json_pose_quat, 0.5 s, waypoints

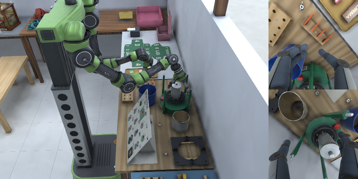R 662 -21 238, 2 -1 -100, -77 64 -2, 126, tips 0 -74 146, 12 74 147, -12 74 147. L 468 292 150, 0 -1 -100, 79 61 -1, 28, tips 0 23 145, 12 -22 147, -12 -22 147. Base. Camera 355 -1271 1327, 0 76 -65, 100 -3 -4
{"right": {"position": [0.662, -0.021, 0.238], "rotation": [0.007, -0.425, 0.905, -0.010], "gripper": 0.126, "thumb": [0.000, -0.074, 0.146], "index": [0.012, 0.074, 0.147], "middle": [-0.012, 0.074, 0.147]}, "left": {"position": [0.468, 0.292, 0.150], "rotation": [0.000, -0.442, -0.897, 0.003], "gripper": 0.028, "thumb": [0.000, 0.023, 0.145], "index": [0.012, -0.022, 0.147], "middle": [-0.012, -0.022, 0.147]}, "base": [0.000, 0.000, 0.000]}

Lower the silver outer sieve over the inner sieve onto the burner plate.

{"right": {"position": [0.670, -0.157, 0.137], "rotation": [0.001, -0.515, 0.857, 0.001], "thumb": [0.000, -0.076, 0.146]}, "left": {"position": [0.469, 0.292, 0.150]}}
